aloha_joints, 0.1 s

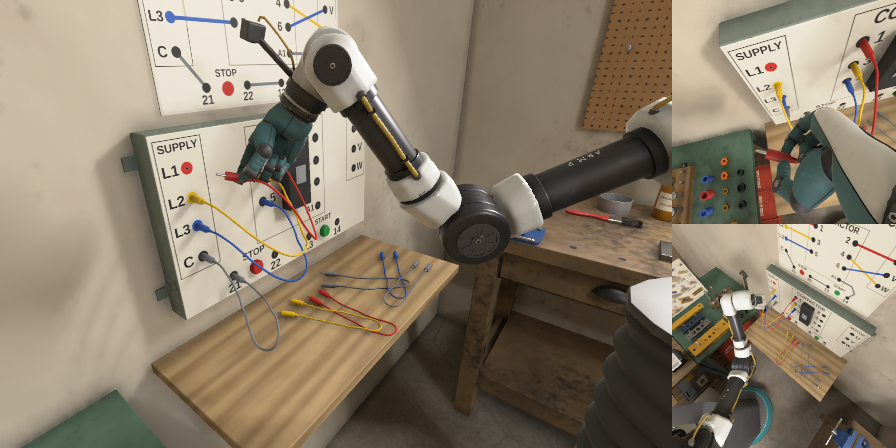R joints 54 15 89 5 -108 88, 625 -341 385, 52 47 -71, 26 -88 -39, 1, tips 16 35 106, 19 56 108, 7 45 62, -10 42 56, -22 41 51. Torso joints 448. Base. Camera 568 190 549, -15 -90 -41, -99 17 -2
[0.943, 0.262, 1.559, 0.094, -1.878, 1.532, 0.01, 0.016, 0.035, 0.106, 0.019, 0.056, 0.108, 0.007, 0.045, 0.062, -0.010, 0.042, 0.056, -0.022, 0.041, 0.051, 0.448, 0.000, 0.000, 0.000]

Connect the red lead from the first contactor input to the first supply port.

[0.967, 0.267, 1.509, 0.113, -1.878, 1.706, 0.00, 0.019, 0.050, 0.098, 0.022, 0.042, 0.098, 0.007, 0.044, 0.063, -0.010, 0.042, 0.056, -0.021, 0.041, 0.051, 0.448, 0.000, 0.000, 0.000]
